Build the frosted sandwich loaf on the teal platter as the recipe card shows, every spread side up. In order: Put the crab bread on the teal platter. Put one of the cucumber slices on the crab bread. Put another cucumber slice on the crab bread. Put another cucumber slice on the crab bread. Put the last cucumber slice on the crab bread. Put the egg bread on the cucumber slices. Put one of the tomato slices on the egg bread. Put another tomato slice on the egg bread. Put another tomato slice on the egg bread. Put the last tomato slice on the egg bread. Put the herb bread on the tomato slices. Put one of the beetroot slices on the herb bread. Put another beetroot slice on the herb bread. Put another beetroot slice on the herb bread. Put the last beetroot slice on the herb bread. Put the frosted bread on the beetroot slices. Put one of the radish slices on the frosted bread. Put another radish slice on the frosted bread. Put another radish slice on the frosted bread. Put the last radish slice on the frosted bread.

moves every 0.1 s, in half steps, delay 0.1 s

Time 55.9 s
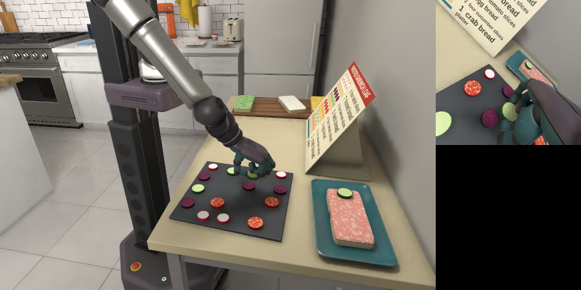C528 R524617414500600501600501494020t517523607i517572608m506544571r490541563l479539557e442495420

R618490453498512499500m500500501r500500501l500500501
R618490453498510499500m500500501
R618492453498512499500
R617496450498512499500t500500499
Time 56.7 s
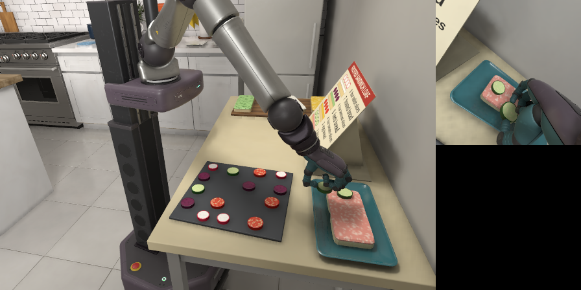C528 R567616395499600500598501481020t517522606i517572608m506543573r490540565l479539558e488498430

R564538473
R534544485
R513540494
R501524498
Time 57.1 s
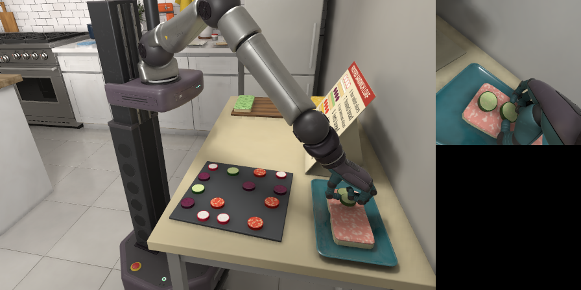C528 R578623391499600500598501479020t517522606i517572608m506544573r490540565l479539558e501509433

R497510501
hold
hold
hold
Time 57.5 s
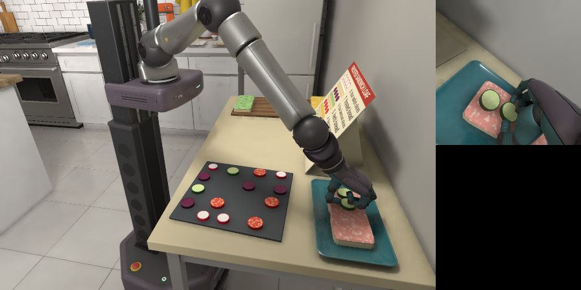C528 R579625391500600500598500480020t517522606i517572608m506544573r490540565l479539558e501511432

hold
hold
R496496499
hold
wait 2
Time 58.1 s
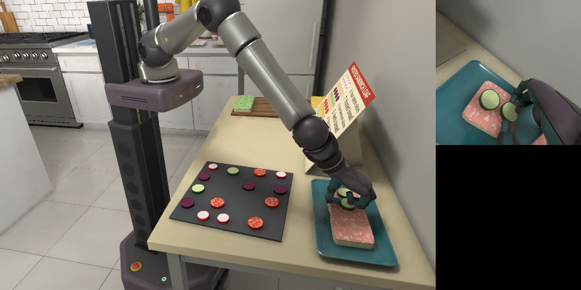C528 R578625390500600500598500479020t517522606i517572608m506544573r490540565l479539558e501511432

R499500502
Rt500499500i500501499l500500501
Rt500496501i500504500m500500501r500500501
R497500501t499494501i499506500
Ri499505500
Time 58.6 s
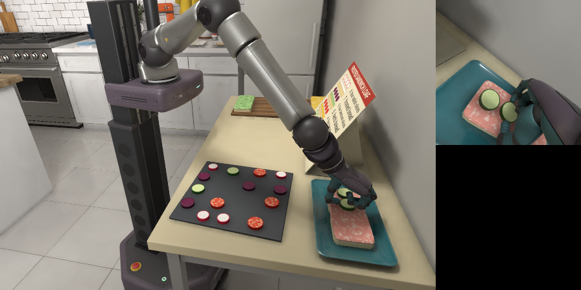C528 R578625390500600500598500479023t516521607i517573607m506543573r490540565l478539559e501511432

hold
hold
R488474508
R474452518
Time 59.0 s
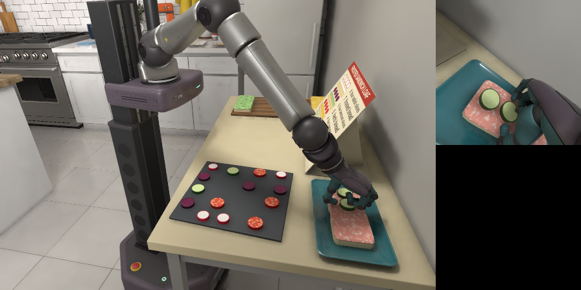C528 R578625391499600500598500479030t516516607i516578608m506544574r490540566l478539559e501512431

R443446538500496500500e452428501
R414462557500492500500e427430485
R395482569502490501500e402444470
R389494573502488501500e390462458
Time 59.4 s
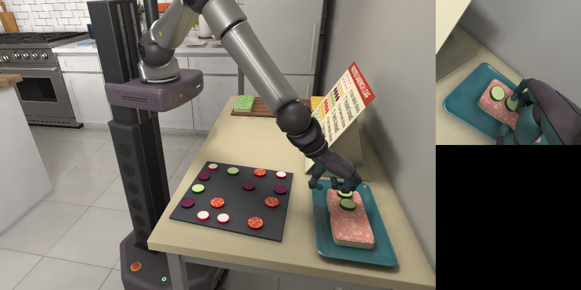C528 R570618396500600499598500481030t516516607i516578608m506544574r490540566l478539559e492501431

R388500575502486501500e382478455
R389502578500484500500e379488459
R389502578500482500500
R389502578500482500500
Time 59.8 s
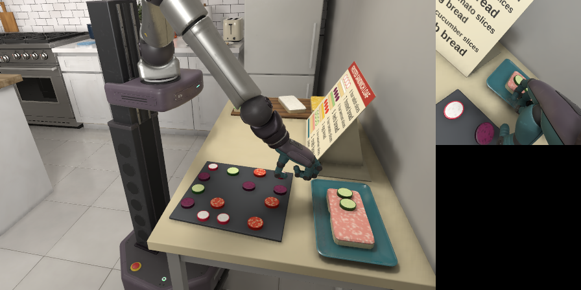C528 R547617411500600499600500491030t516516607i516578608m506544574r490540566l478539559e471495423

R390502576502484501500
R390504576502484501500
R391504574502484501500
R393506573500486500500
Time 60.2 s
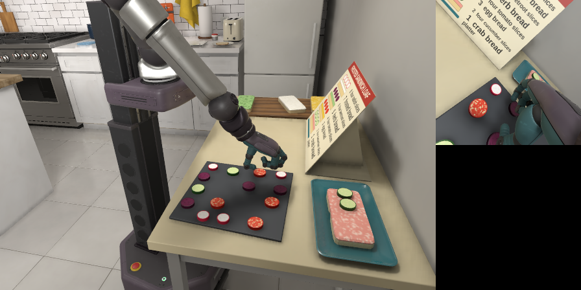C528 R528618425500600499600500501030t516516607i516578608m506544574r490540566l478539559e449496419

R404510566502490501500
R421514558502492501500
R442520540
R462522526500496500500
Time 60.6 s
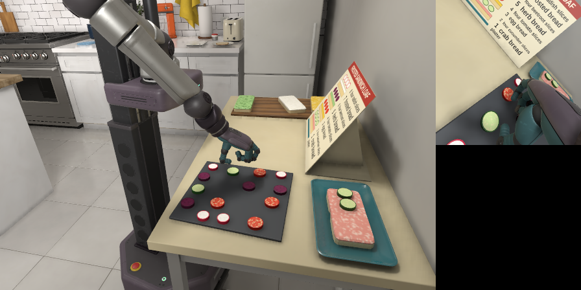C528 R513619435500600500600500507030t516516607i516578608m506544574r490540566l478539559e431499419

R480516514
hold
hold
hold
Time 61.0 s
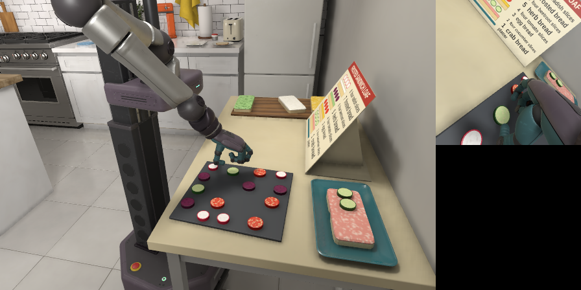C528 R508622439500600500600500509030t516516607i516578608m506544574r490540566l478539559e425504418

hold
hold
R500500500
hold
hold
R501500503
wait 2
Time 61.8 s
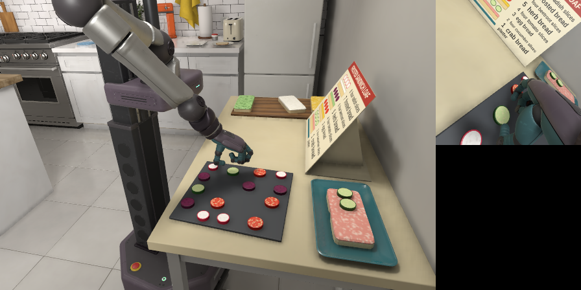C528 R508623439500600500600500509030t516516607i516578608m506544574r490540566l478539559e426503418

hold
R499522502e492532488
R499542502e489556479
R499546502e490560477
R499532502e495542485
